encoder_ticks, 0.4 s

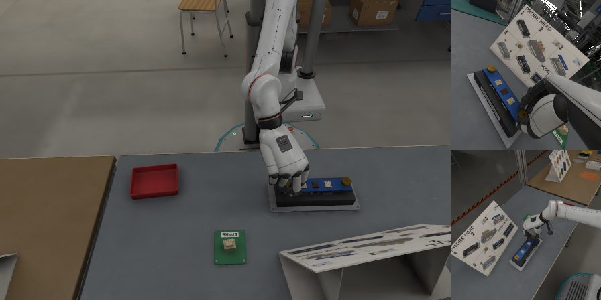R joints 19 9 107 25 48 -77, 626 -87 85, -1 1 -100, 93 37 0, 20, tips 23 42 177, 34 82 178, 8 85 178, -14 61 80, -31 60 73. Torso joints 358. Base. Camera 1148 -279 840, -66 2 -75, 7 100 -4
2270,2149,3267,2333,2596,1169,20,23,42,177,34,82,178,8,85,178,-14,61,80,-31,60,73,358,0,0,2048

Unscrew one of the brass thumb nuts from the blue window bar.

2266,2154,3258,2331,2597,1174,40,21,32,176,34,96,178,9,97,178,-14,60,85,-30,57,80,358,0,0,2048
